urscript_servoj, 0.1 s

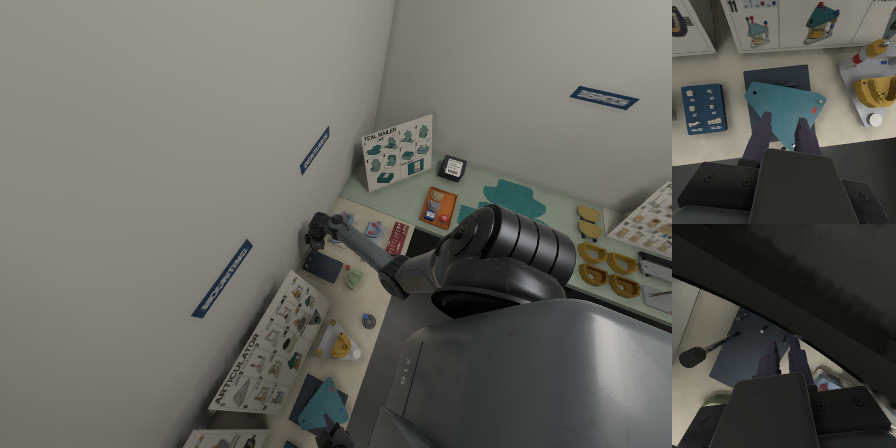R joints 6 4 25 67 -31 -67 -36, 446 -362 84, 15 14 -98, 65 -76 0, 16. L joints 0 46 -100 114 56 -50 32, 129 148 146, 41 -11 -91, -26 -96 0, 32. Torso joints 744. Base. Camera 188 -58 1019, 21 -43 -88, -90 -43 0
servoj([0.1001, 0.0689, 0.4419, 1.1770, -0.5478, -1.1607, -0.6364]) # right
rq_move(212) # right
servoj([-0.0019, 0.8019, -1.7446, 1.9972, 0.9728, -0.8754, 0.5557]) # left
rq_move(169) # left
set_torso([0.744])
set_base([0.000, 0.000, 0.0000])

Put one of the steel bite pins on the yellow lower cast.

servoj([0.0979, 0.0722, 0.4317, 1.1699, -0.5388, -1.1489, -0.6373]) # right
set_base([0.000, 0.000, 0.0003])
